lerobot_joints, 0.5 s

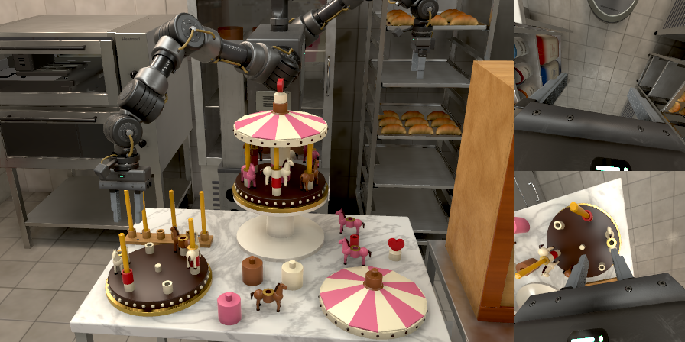R joints 54 139 -125 70 -28 37 -50, -239 -804 180, 0 -17 -99, -100 -1 0, 42. L joints 131 -10 -115 70 -74 48 168, 526 -25 363, 0 0 -100, 0 100 0, 110. Torso joints 825. Base. Camera 213 -1803 755, -13 91 -40, 99 13 -2
{"right_j1.pos": 54.0, "right_j2.pos": 138.9, "right_j3.pos": -124.5, "right_j4.pos": 70.0, "right_j5.pos": -27.5, "right_j6.pos": 37.0, "right_j7.pos": -50.2, "right_grip.pos": 38, "left_j1.pos": 130.8, "left_j2.pos": -10.0, "left_j3.pos": -115.0, "left_j4.pos": 70.1, "left_j5.pos": -74.5, "left_j6.pos": 48.5, "left_j7.pos": 167.7, "left_grip.pos": 100, "t1.pos": 824.9, "forward.pos": 0.0, "left.pos": 0.0, "turn_left.pos": 0.0}

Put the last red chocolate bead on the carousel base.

{"right_j1.pos": 41.4, "right_j2.pos": 141.7, "right_j3.pos": -104.5, "right_j4.pos": 88.2, "right_j5.pos": -33.3, "right_j6.pos": 28.8, "right_j7.pos": -33.4, "right_grip.pos": 38, "left_j1.pos": 130.8, "left_j2.pos": -10.0, "left_j3.pos": -115.0, "left_j4.pos": 70.0, "left_j5.pos": -74.4, "left_j6.pos": 48.5, "left_j7.pos": 167.7, "left_grip.pos": 100, "t1.pos": 824.9, "forward.pos": 0.0, "left.pos": 0.0, "turn_left.pos": 0.0}
